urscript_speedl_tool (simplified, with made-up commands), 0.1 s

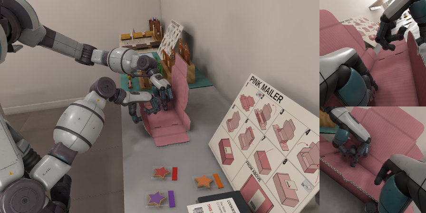R -90 534 967, 27 96 10, 91 -29 31, 28, tips 26 24 134, 25 90 135, 8 55 93. L -19 553 1091, 15 94 -30, -54 34 78, 0, tips 29 -54 100, 26 -61 154, 9 -54 93. Base. Camera 571, -4 45 89, 100 9 0

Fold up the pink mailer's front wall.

right: speedl(in_tool([0.003, 0.121, 0.007, -0.30, 0.11, -0.26]), a=5)
right: rq_move(200)
right: set_thumb([-0.009, -0.003, 0.005])
right: set_index([0.000, 0.000, 0.000])
right: set_middle([0.000, 0.000, 0.000])
left: speedl(in_tool([0.000, 0.000, 0.000, 0.00, 0.00, 0.00]), a=5)
left: rq_move(255)
left: set_thumb([0.000, 0.000, 0.000])
left: set_index([0.000, 0.000, 0.000])
left: set_middle([0.000, 0.000, 0.000])
set_base([0.000, 0.000, 0.00])
